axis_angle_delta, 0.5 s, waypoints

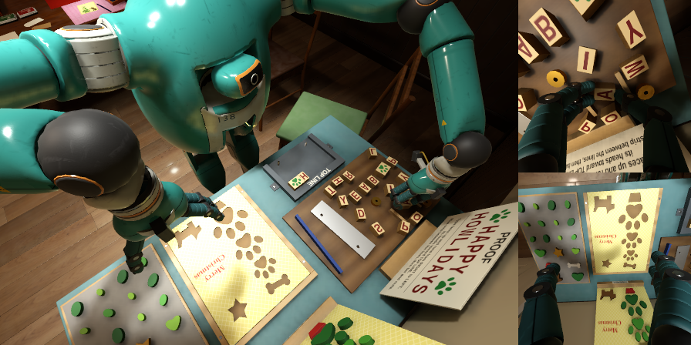R 372 -289 265, 0 0 -100, 0 100 0, 126, tips 0 -75 146, 12 74 147, -12 74 147. L 580 229 39, -1 0 -100, 58 82 -1, 26, tips 0 22 145, 12 -21 147, -12 -21 147. Base. Camera 561 -256 664, -43 32 -85, 63 78 -3

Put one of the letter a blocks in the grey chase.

left position: 0.0 0.0 2.5; rotation: -0.02 -0.10 -1.00 0.3; gripper: 1.1; thumb: 0.0 -0.6 -0.2; index: 0.0 0.5 -0.1; middle: 0.0 0.6 -0.1
base: 0.0 0.0 0.0
